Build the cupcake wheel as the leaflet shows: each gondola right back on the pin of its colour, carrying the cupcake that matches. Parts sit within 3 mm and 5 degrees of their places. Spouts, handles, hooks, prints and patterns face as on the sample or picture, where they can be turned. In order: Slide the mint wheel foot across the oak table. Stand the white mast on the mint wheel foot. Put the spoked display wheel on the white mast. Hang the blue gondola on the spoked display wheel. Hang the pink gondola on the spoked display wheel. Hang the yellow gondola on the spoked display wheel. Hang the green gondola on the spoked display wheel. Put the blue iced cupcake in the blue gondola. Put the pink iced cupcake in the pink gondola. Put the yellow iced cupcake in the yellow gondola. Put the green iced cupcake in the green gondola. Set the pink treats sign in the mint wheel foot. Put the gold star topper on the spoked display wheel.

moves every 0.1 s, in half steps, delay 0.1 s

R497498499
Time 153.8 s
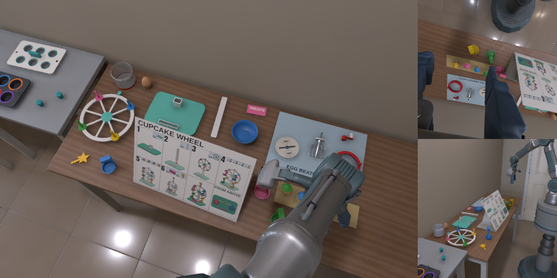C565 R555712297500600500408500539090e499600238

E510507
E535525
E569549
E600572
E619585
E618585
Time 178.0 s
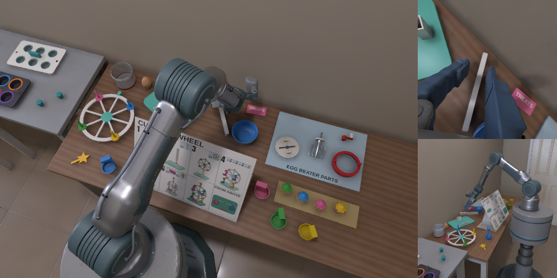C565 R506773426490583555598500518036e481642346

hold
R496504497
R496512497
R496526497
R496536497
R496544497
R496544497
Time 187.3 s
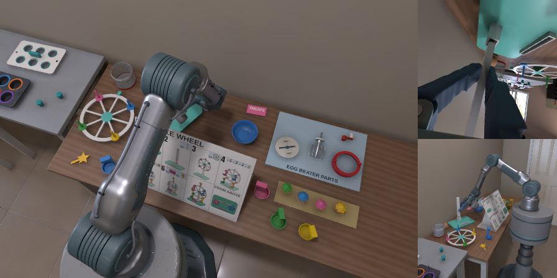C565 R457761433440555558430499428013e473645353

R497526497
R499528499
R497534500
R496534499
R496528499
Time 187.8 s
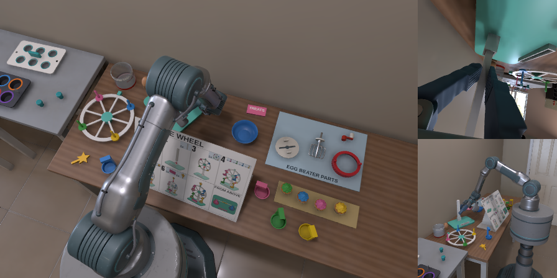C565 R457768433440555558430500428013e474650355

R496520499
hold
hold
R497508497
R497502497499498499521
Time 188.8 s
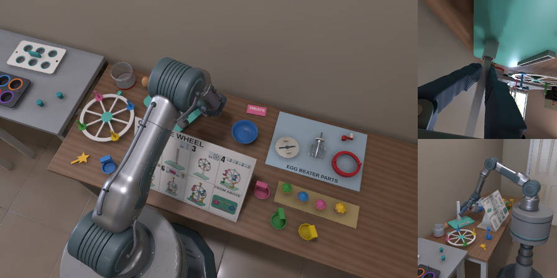C565 R457770433440555558431500428013e475652356

R497500497
hold
hold
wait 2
R500494494
R505488487
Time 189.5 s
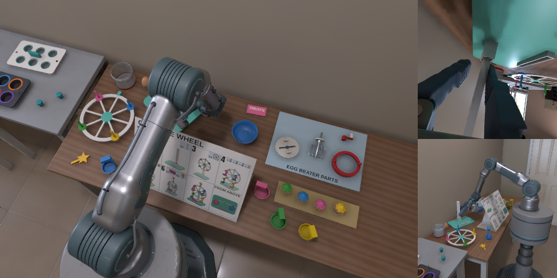C565 R457771433440555558431500428034e474652356

R509482478499500501500
R511474468493500504500
R506466461486502508487
R495462458479504513500
R484464459470506516500
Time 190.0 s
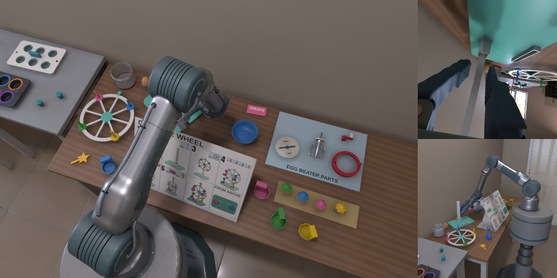C565 R459766427439556556430494429034e476647352

R477464466465506517500
R474462472465506517500
R472462478463508514500
R470464483462508512500
R469464489460508509500
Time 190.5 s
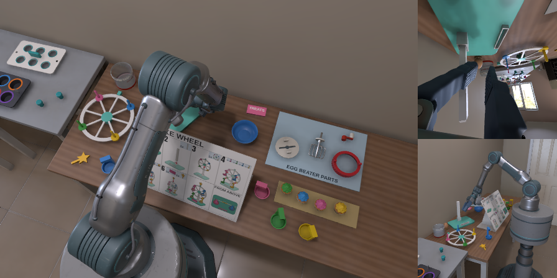C565 R454757419433561543429465439021e472637348

R468466491458508507500
R464466495459508503500
R460468498462508499500
R454470500462508495500
R452472502461508493500
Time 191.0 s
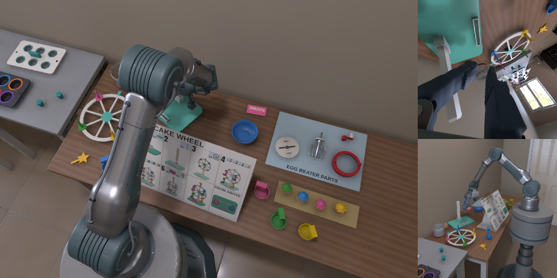C565 R445749417433570524427444461021e464631347

R446474504461510489500
R440480504462510486500
R434484504464510483500
R431488507467512481500
R425492507469512476500
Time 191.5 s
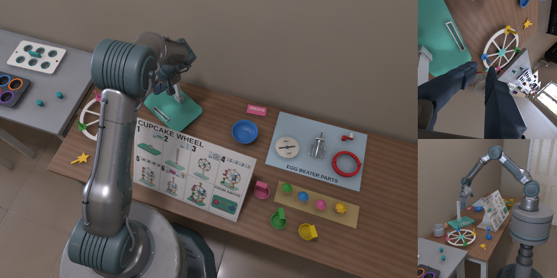C565 R431744418442582503419443486021e450627349

R420498507472512474500
R414506509474514472500
R412514512478516472500
R409524515481516470500
R411536516484516468500
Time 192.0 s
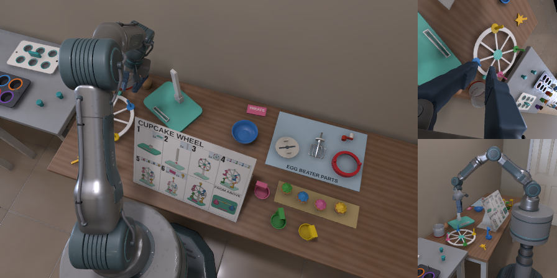C565 R411745421462592487407463509021e433629354

R416552522488518468500
R426564527492520469500
R444568529496520472500
R461564528498518478500
R480548522501512486500
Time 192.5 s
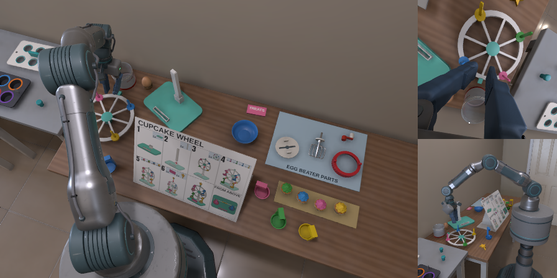C565 R391759428486597481404492526021e414644362

R493530514502508493500
R500512506
R503504501502502499500
R500500500
hold
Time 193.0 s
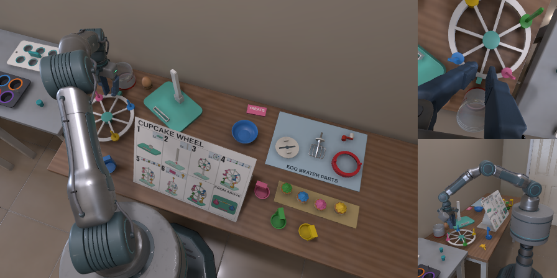C565 R388767432492598482405499533021e410653365

hold
hold
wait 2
R503496497
R505496496
hold
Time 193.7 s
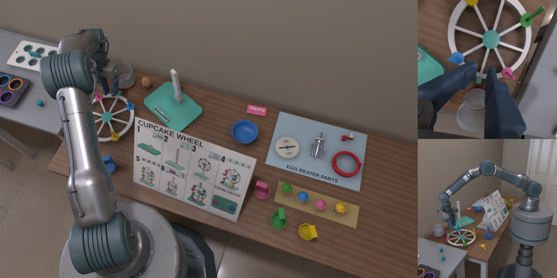C565 R388767432492598482405499533021e410653365

R503496497
R501496497
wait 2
R501504496
R500512494
R498528492498502501500
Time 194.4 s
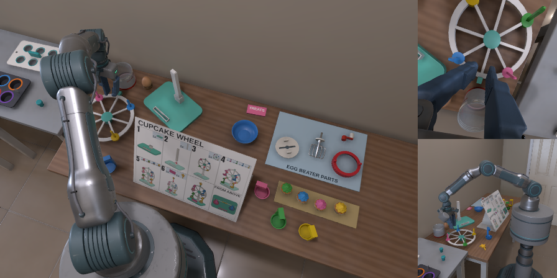C565 R389768432492598482405499533021e410652365

R497538490
R498552486
R497554486499500498500
R497552486
R496542489
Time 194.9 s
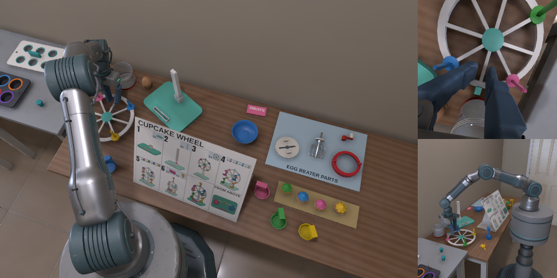C565 R388780429493598480406500534021e409659368

R499532490
R499522492
R502514493
R502508495
R503504497
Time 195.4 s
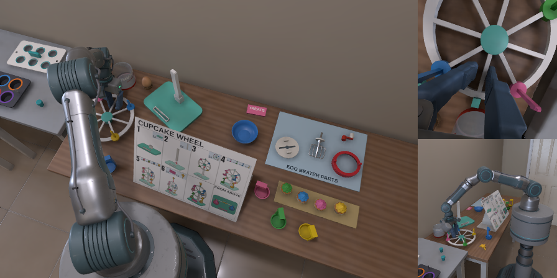C565 R387787428493598480406500534021e408664369

hold
hold
R501496497502502499479
hold
R501496496500500500500
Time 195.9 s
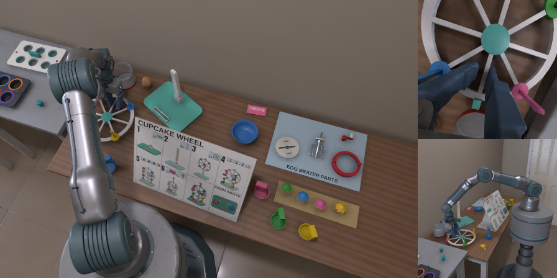C565 R388788428493598481406500534011e408664369

hold
R501496497
hold
hold
R503490497
R508480497503502501500
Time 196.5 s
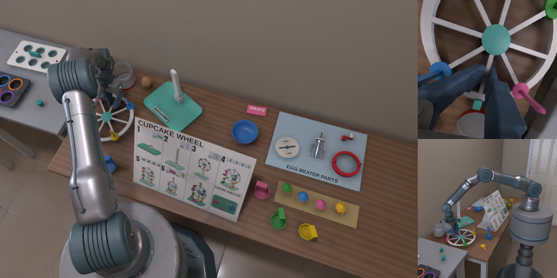C565 R388788428493598481406500534007e408664369

R518466496508506506500
R530454496513508508500
R543444496522512509500
R547440496529514509500
R549440496532516508500
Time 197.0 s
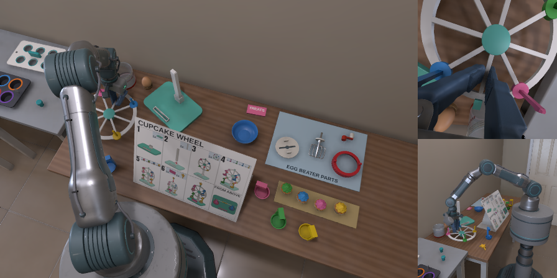C565 R394779428487599494409490540007e413651365

R550442498535516505500
R548446498536516500500
R546446498537514497500
R545446500538512492500
R545446499537512490500
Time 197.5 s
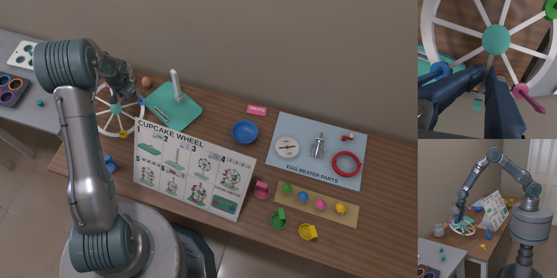C565 R406765427486595527415475545007e421630354

R539452501533510486500
R539458500528510485500
R539460499526510484500
R549456496526512481500
R556450496528514475500
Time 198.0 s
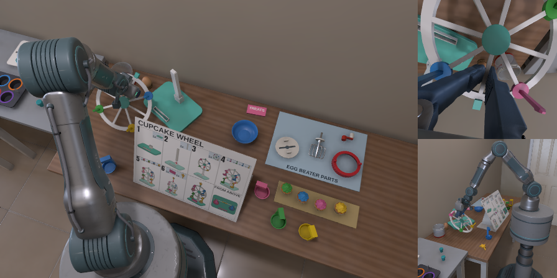C565 R416754429500585552416472546007e422620345

R560446498531514472500
R559444499529514470500
R558442500527514470500
R558442502526516470500
R560442504524516468500
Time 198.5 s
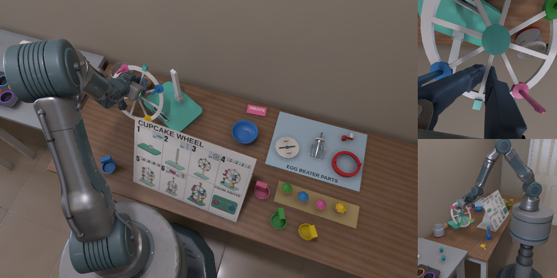C565 R430741429526567569415481550007e420615339

R561440505524516467500
R564438504523518470500
R562434504522520469500
R561432504522522469500
R557434504519522470500
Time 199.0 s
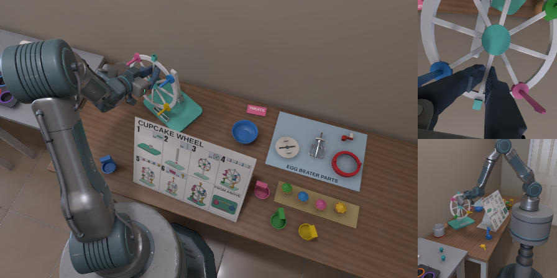C565 R446726430552543574420493560007e419615339

R552438503520520473500
R542446503516518478500
R528460501511512485500
R514474500507506490500
R507484499504504496500
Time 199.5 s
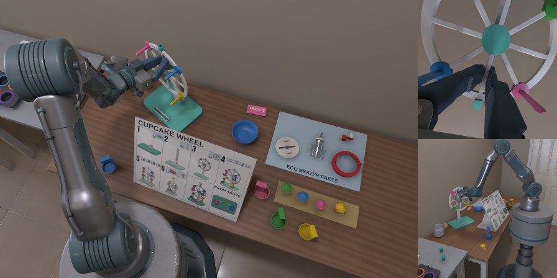C565 R456714431568523569429499570007e419617341

hold
hold
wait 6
R503498500
R506502503501498499500
R508506508503498500500
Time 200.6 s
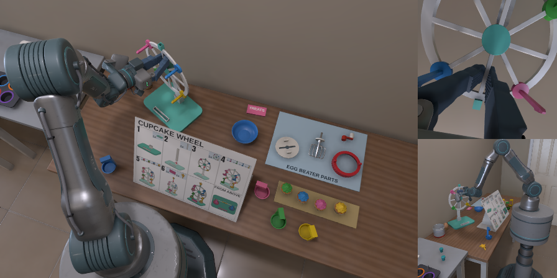C565 R457713432570521569430499571007e419617341

R511510511
R508510511501498501500
R507510507
R504510501
R503514500
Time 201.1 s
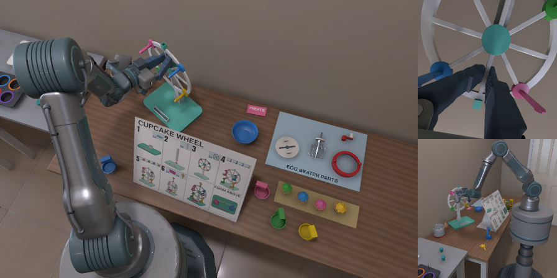C565 R459716435569520570429498570007e420620344

R501516499
R500520497
R500524497
R500532497
R500534500
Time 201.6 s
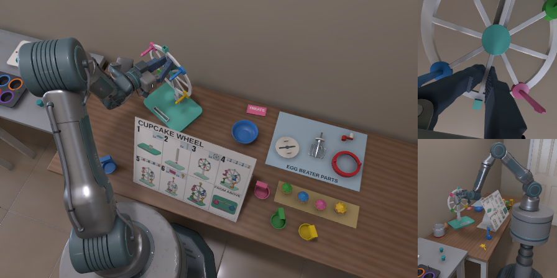C565 R459720435569520570429498570007e420623348

R499532499
R499524499
R500516497
hold
hold
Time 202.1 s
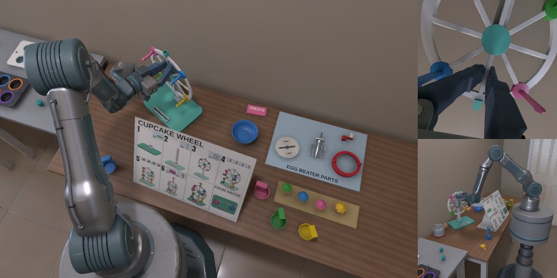C565 R459725435569519570429498570007e419627351

R501512499
hold
hold
R501506499
R501500499500500503514
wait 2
R499500496
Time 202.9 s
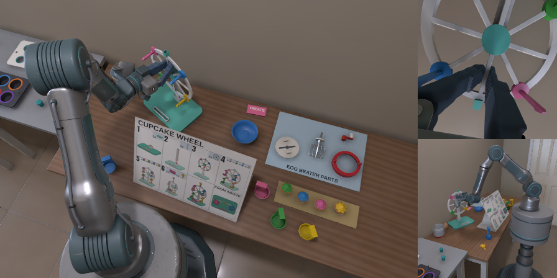C565 R459725435569520570429499570007e419627351

hold
hold
hold
hold
hold
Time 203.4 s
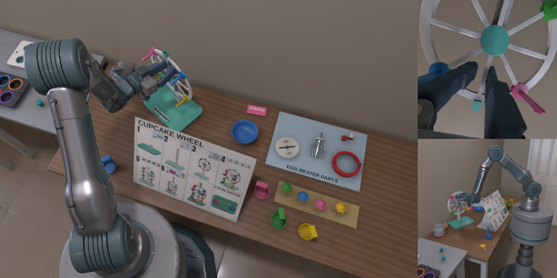C565 R458726435569520570429498570021e419627351

R500496497
R497496497
R490494490
R480492480
R468488467
R456488456499500501500
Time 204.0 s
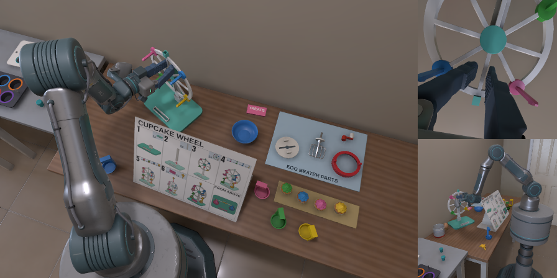C565 R455725433569520570429498570021e418626350

R445496448496502504500
R438508443493506510517
R432524441490512516500
R427536438488516521500
R423546433486518525500
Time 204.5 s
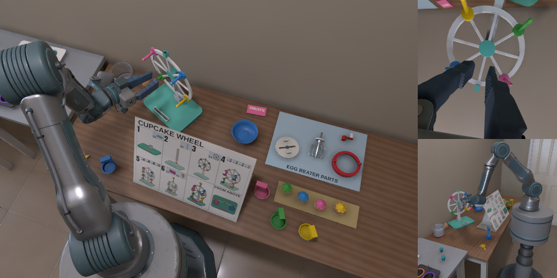C565 R440728420570530565433496574036e408622344

R423548430485518527500
R423548427483518528500
R423548426483518530500
R421546424484518530500
R422544422486518529500
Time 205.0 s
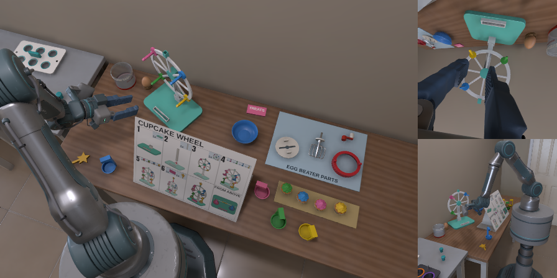C565 R420740403569553549446492584038e396620337

R424542421486516529500
R423542420486514526500
R425540417485514526500
R425538415484512523500
R432534412484510521500
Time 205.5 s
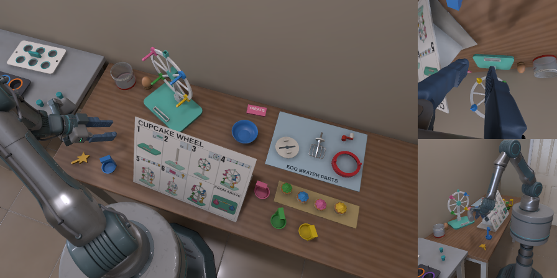C565 R400751383560572534459492591038e387619329

R436532411486508518500
R446530417486506513500
R457524426487502510500
R471516448491500507500
R483508467
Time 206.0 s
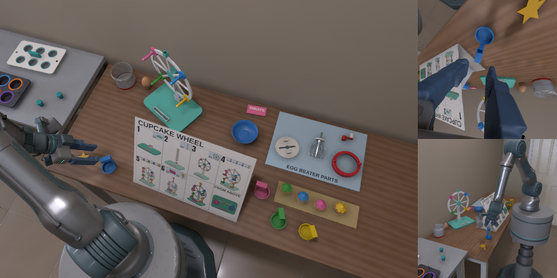C565 R386758363553582523463498593038e380619323

R494504483497502503500
R497502490
hold
hold
hold
hold
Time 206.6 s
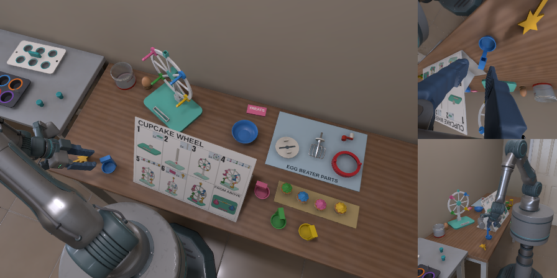C565 R385759360551583521464499593038e378619321

hold
R505502498
R509510499
R514524501
R519534506
R524540505
R525540508
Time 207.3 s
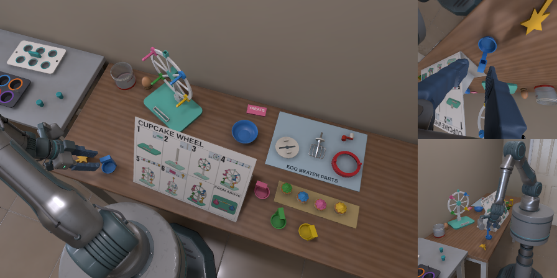C565 R387764361551583521464499593038e377622324

R522534504
R516524502
R512514498
R508506497
hold
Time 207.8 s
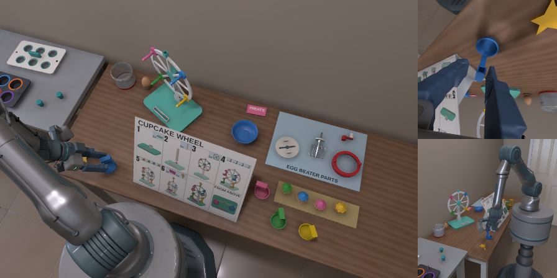C565 R391772362551583521464499593038e376628330

R501498496
R501498496502500501462
hold
hold
hold
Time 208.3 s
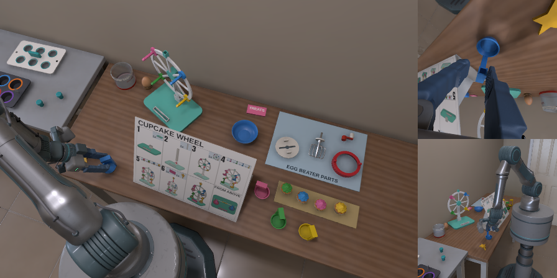C565 R392773362551583521464498593028e375628330

hold
hold
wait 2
R503492499
R505482504
R513466516500498500500
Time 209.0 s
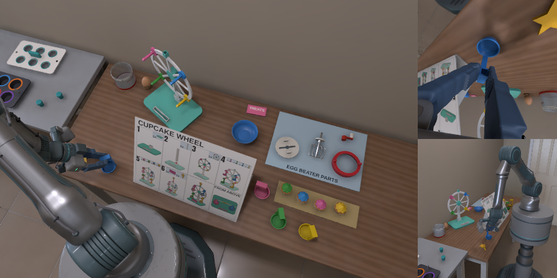C565 R392772362551583522464498593016e376628330

R523454533500494500500
R535440551500490500500
R542430565501486498500
R547424571501484498500
R549422574503482499500
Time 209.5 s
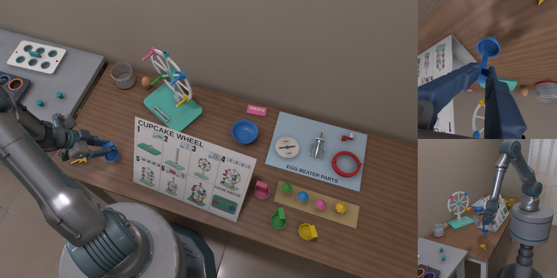C565 R398760372550583524458499591016e387619329

R555424573503482499500
R558424573504482497500
R563428570504480498500
R568432565504480498500
R581440556501482498500
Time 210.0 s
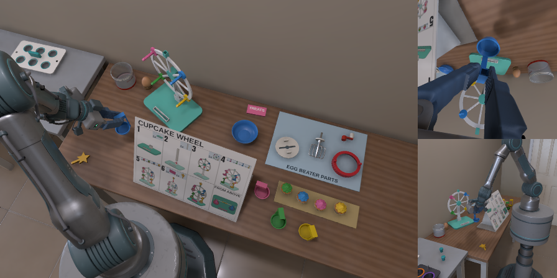C565 R412742391546582534444498583016e405608325

R590448547501484498500
R599456533501486498500
R602464518504488498500
R598470501503490500500
R587474491501494499500
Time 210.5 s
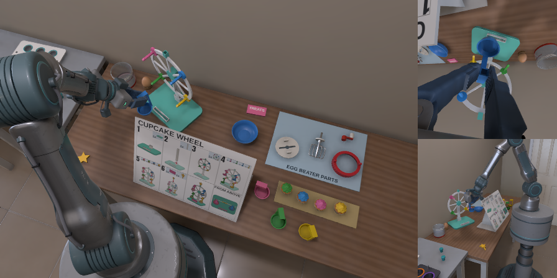C565 R435730402541582541432497574016e420602320

R562480487
R535486490
R515492493
R507494496500500500500
hold
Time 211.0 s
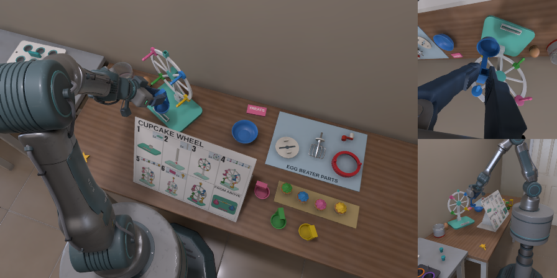C565 R449726401540581542430497572016e427599315

R503498497
hold
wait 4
R501496499
R503494503
R506492508501498501500
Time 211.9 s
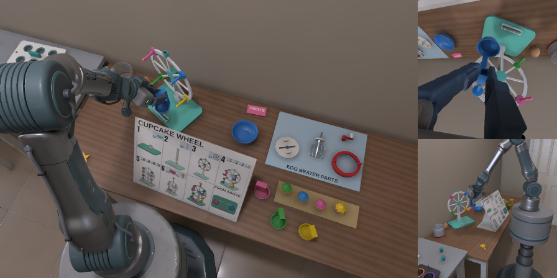C565 R450726401540581542430497572016e427599315

R509492511
R510492513
R510494513503500500500
R513496513
R518496515
